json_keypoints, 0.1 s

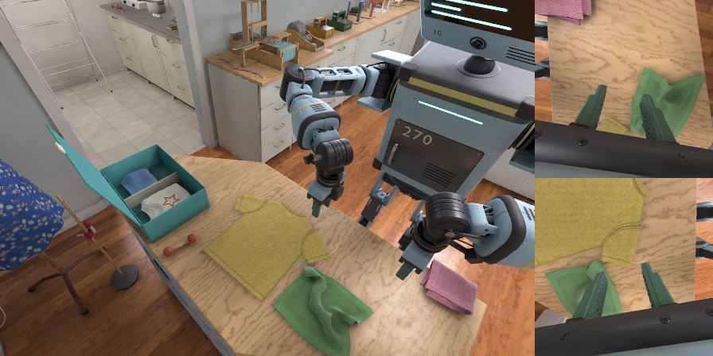R 479 -137 197, 0 0 -100, -100 -1 0, 46. L 484 128 198, 0 0 -100, 100 0 0, 46. Base. Camera 955 98 818, -51 -50 -70, -70 71 0
{"right": {"points": [479.2, -136.9, 317.2, 512.0, -137.1, 197.1, 446.2, -137.4, 197.2]}, "left": {"points": [484.5, 127.4, 318.2, 517.1, 127.7, 198.1, 451.2, 127.6, 198.3]}, "base": [0.0, 0.0, 0.000]}

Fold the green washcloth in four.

{"right": {"points": [492.9, -129.2, 299.1, 523.4, -127.0, 179.1, 462.0, -132.1, 179.2]}, "left": {"points": [497.3, 125.3, 299.2, 529.8, 124.9, 179.1, 464.0, 126.0, 179.3]}, "base": [-0.1, 0.2, 0.000]}
